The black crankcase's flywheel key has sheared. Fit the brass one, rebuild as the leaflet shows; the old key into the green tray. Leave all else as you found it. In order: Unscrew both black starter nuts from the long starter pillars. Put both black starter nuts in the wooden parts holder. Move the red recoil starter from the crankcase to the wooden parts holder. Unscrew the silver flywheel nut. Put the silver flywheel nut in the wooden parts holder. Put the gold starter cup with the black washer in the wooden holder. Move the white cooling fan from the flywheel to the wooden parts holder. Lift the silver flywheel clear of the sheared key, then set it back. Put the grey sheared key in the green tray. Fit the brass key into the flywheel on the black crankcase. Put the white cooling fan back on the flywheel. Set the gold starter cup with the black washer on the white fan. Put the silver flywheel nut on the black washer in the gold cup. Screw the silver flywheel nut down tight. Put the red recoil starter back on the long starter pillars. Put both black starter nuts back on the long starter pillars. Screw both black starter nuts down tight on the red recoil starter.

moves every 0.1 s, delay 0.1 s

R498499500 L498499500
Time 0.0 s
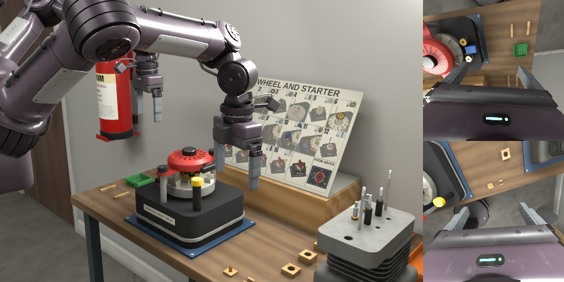C518 R514591462500600500554500416110e460508410 L454582562500600500446500584110e379503575

R498497500 L498498500
R498492500e502493504 L498493500e503494499
R499485500e502486504 L498486500e503487500
R498480500e502481504 L498480500e503482499
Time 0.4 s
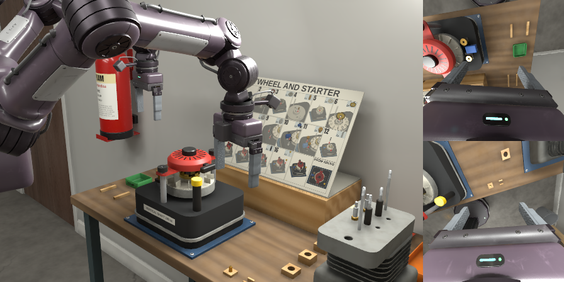C518 R514587462500600500554500416110e460504410 L454579562500600500446500584110e379500575

R498476500e501479504 L498475500e502480497
R498475500e501479504 L499475500e502479497
R498476500e501479504 L499477500e503480498
R499478500e502480504 L499479501e503481499
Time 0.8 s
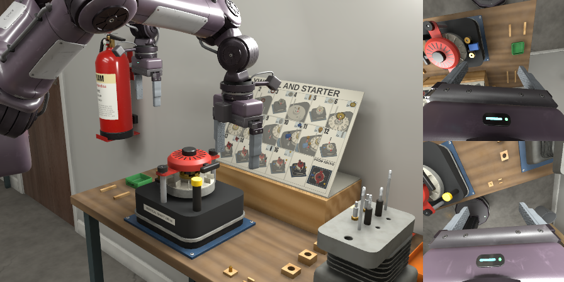C518 R514577462500600500555500416110e460495410 L454568562500600500446500584110e379490574

R499479501e502480504 L498480501e503481500
R498480501e502480504 L498481501e503481500
R498480500e502480503 L498481500e503481500
R498479500e502480503 L498480500e503481499
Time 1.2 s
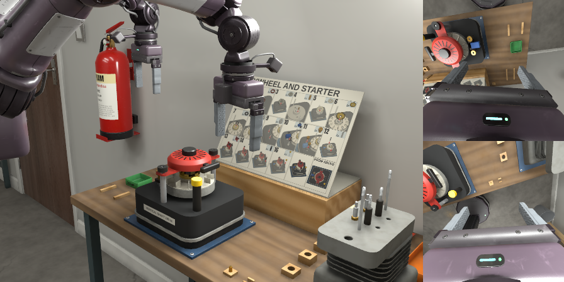C518 R514568462500600500554500416110e460486410 L454560563500600500446500584110e379481575

R498479500e502480504 L498479500e503481499
R498479500e502480504 L498479500e503481499
R499479500e502480504 L498479500e503481499
R499482500e503481503 L498482500e503482500
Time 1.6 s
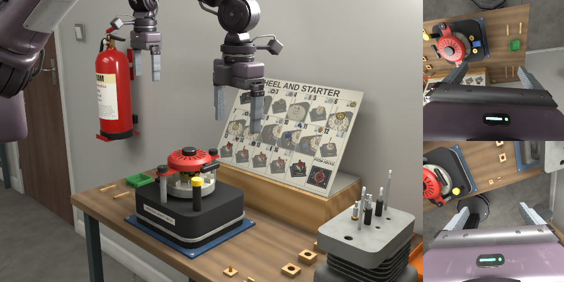C518 R514559462500600500554500416110e460477411 L454551562500600500446500584110e379472575

R498488500e504484503 L498488500e504485501
R498494500 L499495500
hold
hold
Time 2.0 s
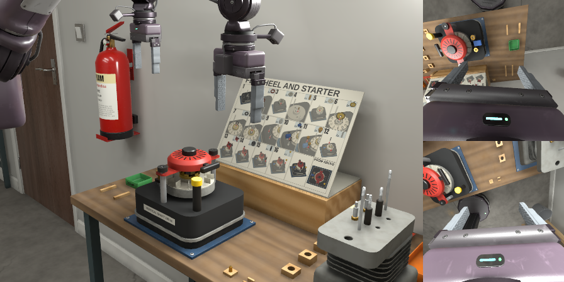C518 R514556462500600500554500416110e460473410 L454548562500600500446500584110e379468575

hold
hold
hold
hold
R499499497 L498499501
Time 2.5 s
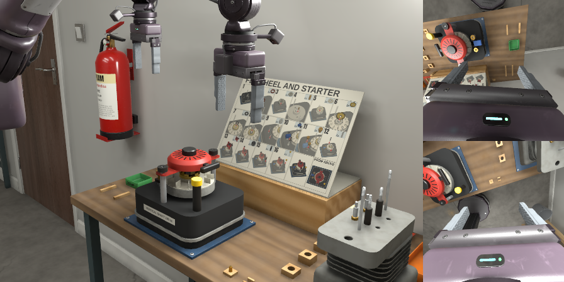C518 R514556462500600500554500416110e460473410 L454548562500600500446500584110e379468575

R500498493500502499500
R500497489501503499500 L498499500
R500497485501503499500
R501498481501503499500e495499491
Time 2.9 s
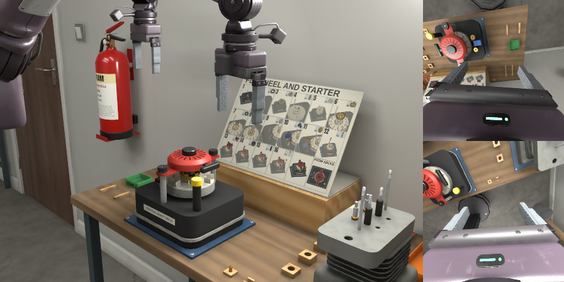C518 R515555458501600501552500414110e459474406 L454548562500600500446500584110e379468575

R500499478501504499500e493499489
R499499477502505499500e493502486
R498500475502506499500e492505483
R497502474502506499500e492507482
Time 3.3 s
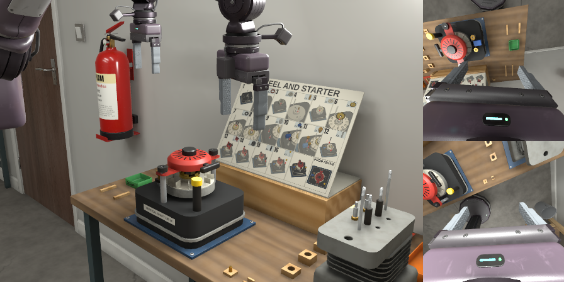C518 R515555447502600504545502411110e455475398 L454547562500600500446500584110e379468575

R496505473503505500500e491509481
R493509474504505501500e491511480
R491512477504505501500e491514479
R489515480505505502500e491517479
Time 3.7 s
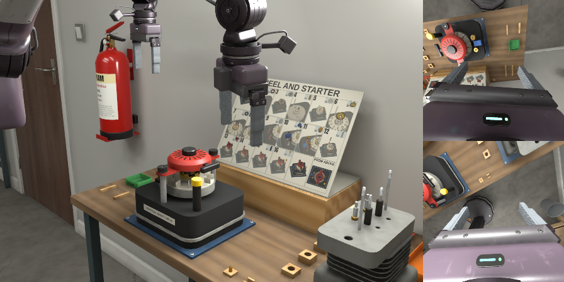C518 R514560436502600510538508408110e450480388 L454547562500600500446500584110e379468575

R486518485506504503500e492520480
R484521491506502503500e494523481
R482523497507501503500e495526482
R480525504508500504500e496528484
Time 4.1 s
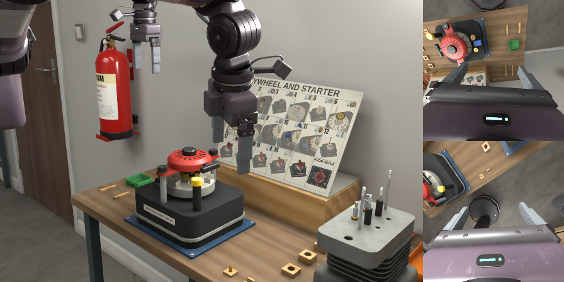C518 R507569432498598520533520408110e446491378 L454547562500600500446500584110e379468575

R479526512508498504500e500531488
R478526520508496504500e503532491
R476525528508494504500e507535495
R475523534508492504500e510537498
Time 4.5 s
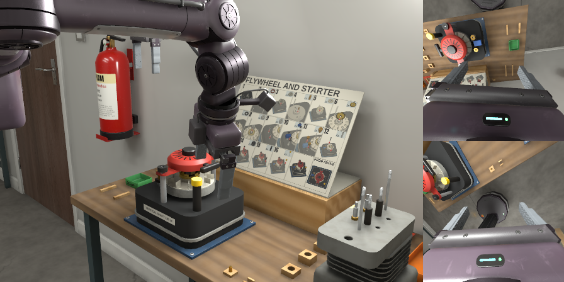C518 R498581440490594532537533413110e446504374 L454547562500600500446500584110e379468575

R474520539508490503500e513537502
R472517544508488502500e515534508
R471513547507486501500e518532512
R470509547506485501500e521529515
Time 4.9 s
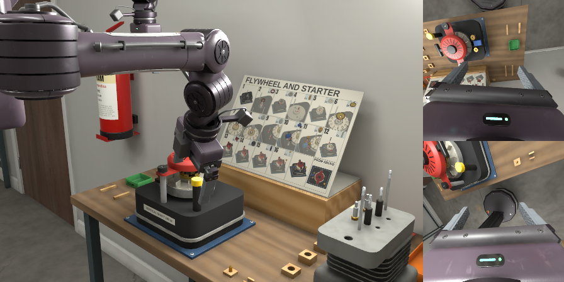C518 R487589459480590540550544426110e452518376 L454547562500600500446500584110e379468575

R469505547506484500500e521524518
R469502546505483498500e523519522
R468500542503482497500e525514526
R468499538502481496500e525507528
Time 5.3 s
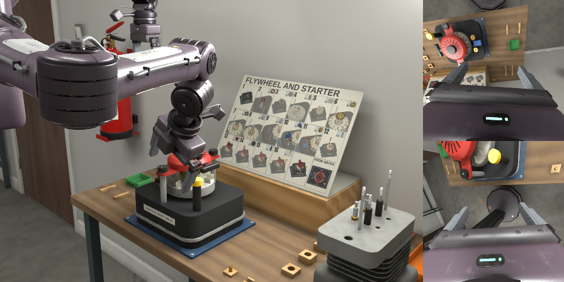C518 R474591479471587539568548445110e461527385 L454547562500600500446500584110e379468575

R469498532501481495500e523501528
R470497527500482494500e522497529
R472498522499482493500e520493529
R476499516498483492500e519490530
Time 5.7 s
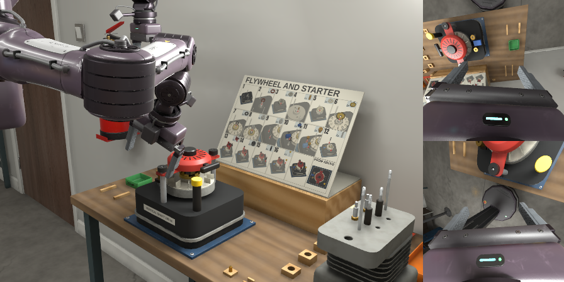C518 R461591492469590530585541467110e471525398 L454547563500600500446500584110e379468575

R479499511498484492500e517488528
R483500507497484491500e515484527
R486500503496485491500e512481526
R490500500496487491500e509480523
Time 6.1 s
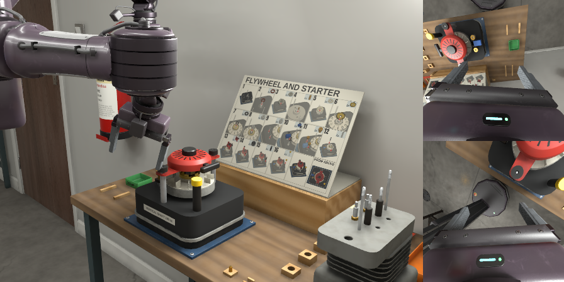C518 R454591495475595519595527488110e477518409 L454547563500600500446500584110e379468575

R493501498496488491500e506480523
R496501496495489491500e506480520
R499501494495491491500e503481520
R500500494496492492500e502482515
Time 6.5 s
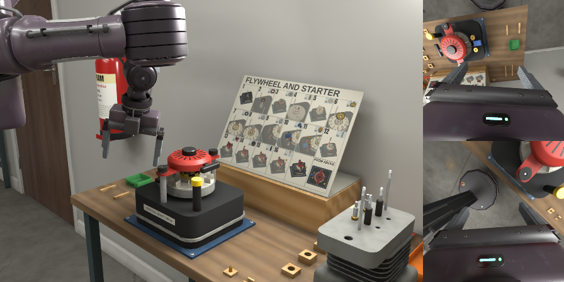C518 R452592493487599509599513503110e479509417 L454547563500600500446500584110e379468575

R501500493496493493500e501485513
R502500493496494494500e500485513
R503500494497495494500e499486511
R502499495497496495500e499488510
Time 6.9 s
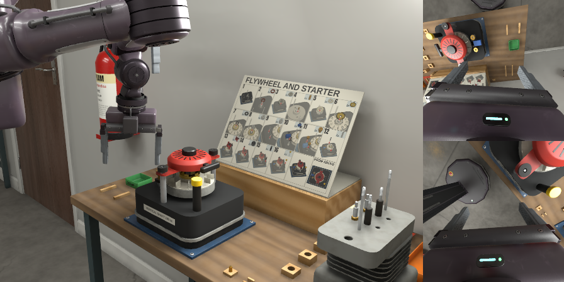C518 R454592490496600503599504512110e479503422 L454547563500600500446500584110e379468575

R501499496498497497500e499493507
R501499497499498498500e499495504
R500499498499499499500e500498503
hold
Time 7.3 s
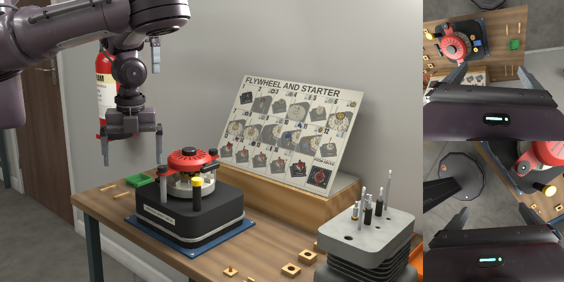C518 R455592489499600500599501515110e478500424 L454547563500600500446500584110e379468575

hold
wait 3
R497499500
hold
hold
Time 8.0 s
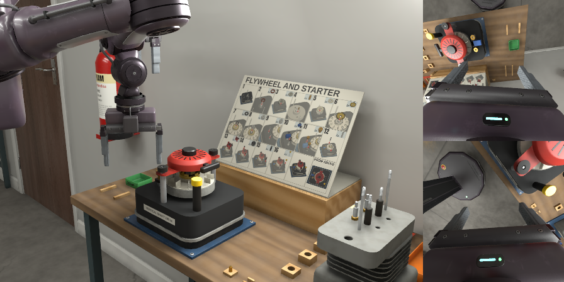C518 R454592489499600500599501515110e479500424 L454547563500600500446500584110e379468575

hold
B502496503
B507486509
B514474517
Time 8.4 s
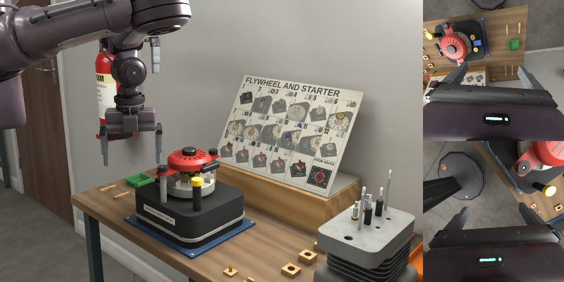C518 R455591490500600500599500516110e482500424 L454547563500600500445500583110e381468574

B520464524
B524456529
B527450532
B529447534
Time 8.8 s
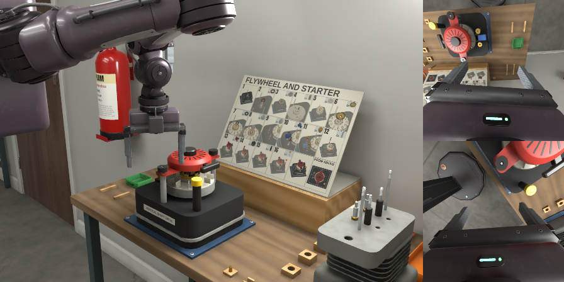C518 R474592487499600500597501524110e504500424 L467548560500600500438500578110e391468565

B529449534
B527453533
B523459528
B517467522
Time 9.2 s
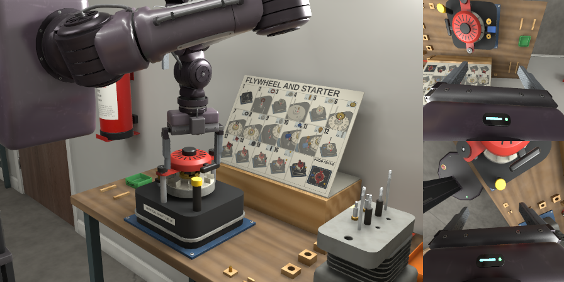C518 R494592487499600500594501534110e530500428 L480548559499600500430500572110e403468557

B512478515
B506490507
hold
hold
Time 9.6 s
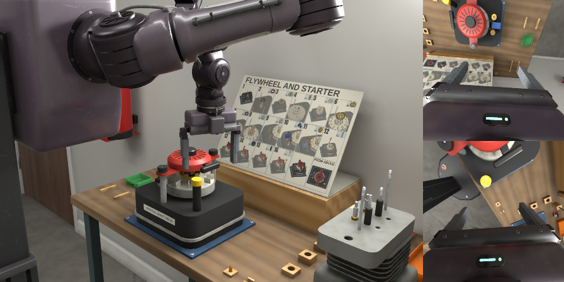C518 R500592488499600500593501537110e538500430 L483547559500600500428500570110e406468555

R498499500
hold
hold
hold
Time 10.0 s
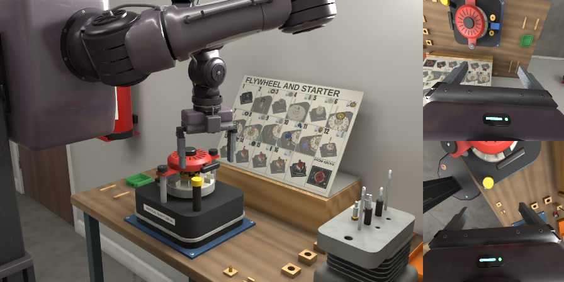C518 R499592488499600500593501536110e537500429 L482547559500600500428500570110e407468555

hold
hold
hold
L498497500500508499460
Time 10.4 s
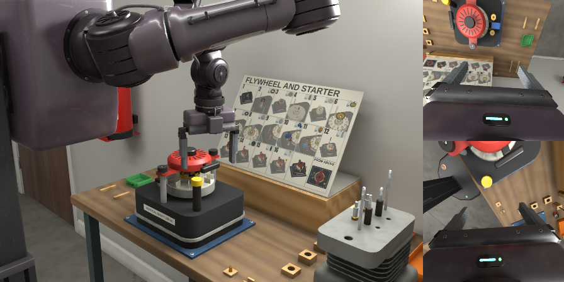C518 R499592488499600500593501537110e537500429 L482547559500600500428500570110e407468555

L500496499500518499460
L503498496500531500460
L505501494500544500500e508493488
L506505493500551500500e509492487
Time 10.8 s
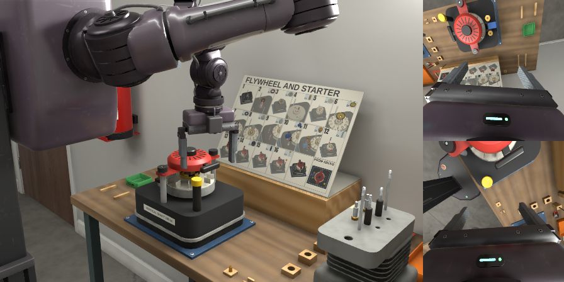C518 R499592488499600500593501537110e537500429 L484547558500600499467501594100e408466552

L506508493500555500460e509494488
L505511494500556500460
L504511495500556499469e509501496
L505511495500556499500e509505501
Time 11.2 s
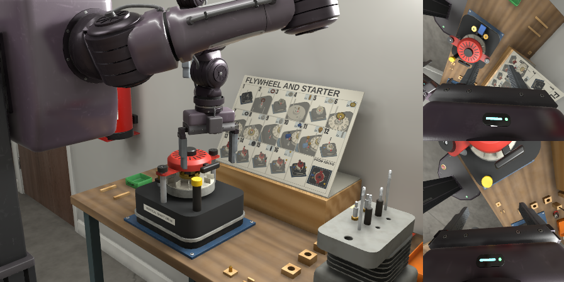C518 R499592488499600500593501537110e537500429 L487551555500600499549501587049e411464548

L505512495500556500500e510505500
L504512495500557500500e511506500
L504512495500557500500e510506501
L504511495500556499500e509505500
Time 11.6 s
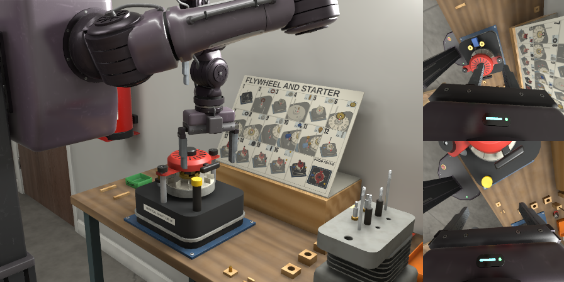C518 R499592488499600500593501537110e537500429 L490557553499600499598501518041e415466548

L504511496500556499500e509506500
L503512496500556500500e510508501
R498499501500500500460 L504512495500557500500e510507500
R494499504500500499460e498493509 L504512495500557499500e510505499
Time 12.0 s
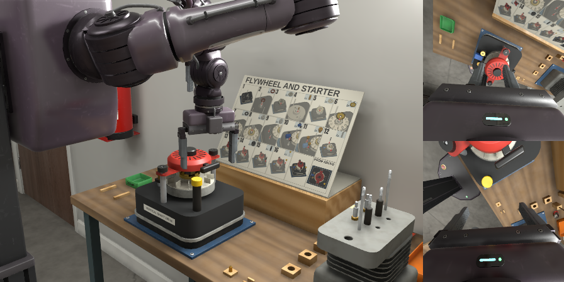C518 R499592488499600500593501537110e537500430 L492563551499600500578501437041e418468548

R487499508500500499460e495487519 L504512496500556499500e509507500
R476499516e493489531 L503512496500556500500e510509502
R467499523e490494543 L503512496500557500500e510508501
R460500529500500500460e486498550 L503512497500557499500e509506499
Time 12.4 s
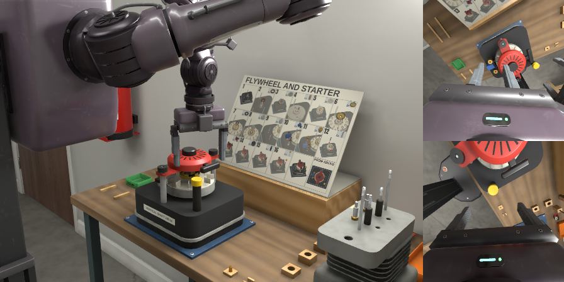C518 R490592494500600499593500537089e534495443 L495568549499600500502500400041e421471548

R457501531500500500460e482501552 L503513496500556500500e509508500
R459503528500500500466e480503548 L503513495500556500500e510510502
R464505524e480505540 L504513495500555500500e509508500
R475507516501500500500e485506527 L505516494500548500500e511511500
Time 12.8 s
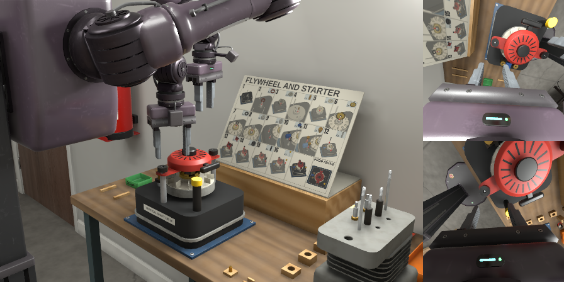C518 R473593507500600499593500536047e525496464 L497574548500600500426500433041e425474548

R486507509 L507522493500538500500e514517503
R495504503 L510534490500522500500e520526504
R499501500 L512543489
L509537492500501500500
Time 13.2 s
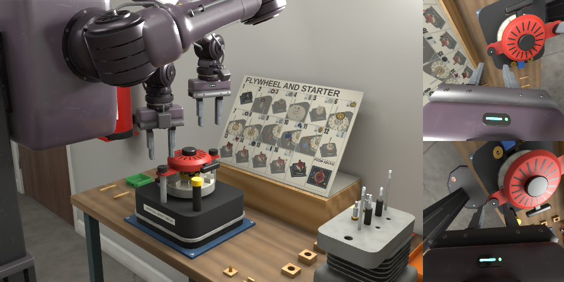C518 R469595510500600500593500536040e523498469 L501589544499600500407499464041e433483549

L504523496500500499500e510520503
L499510498e504512504
Le502505502
hold
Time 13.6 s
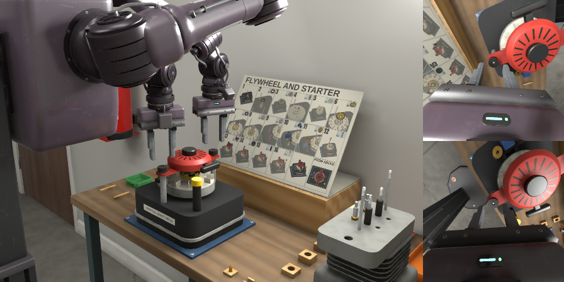C518 R469595510500600500593500536040e523497468 L502595543500600500407500464041e435488550

hold
hold
hold
R500500499 L499499499
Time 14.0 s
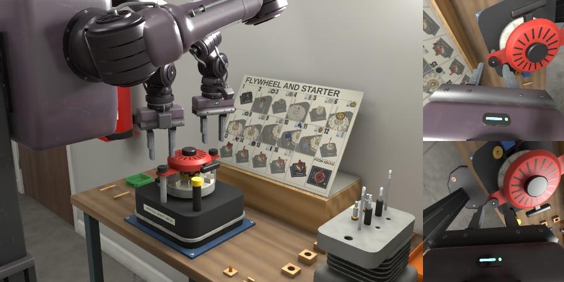C518 R469595510500600500593500537040e523497469 L502595543500600500407500464041e435488550

R501499499
R500499499
hold
hold
R498509500500498500500 L498508499500498500500
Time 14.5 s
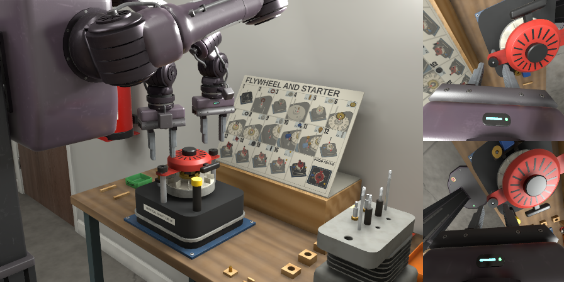C518 R470595510500600500593500537040e523497468 L502595543500600500407500464041e435488550

R497518501500497500500 L498517499500497500500
R498520501500498500500 L498521499500498500500e506519504
R499518500500499500474 L499518500500499500474e505522506
R499511499 L499511500
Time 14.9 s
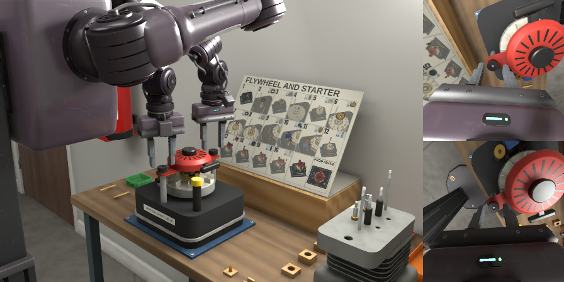C518 R469603510500600500592500539040e522502471 L502603543500600500408500461041e437495552

R499503499 L498503499
hold
hold
hold
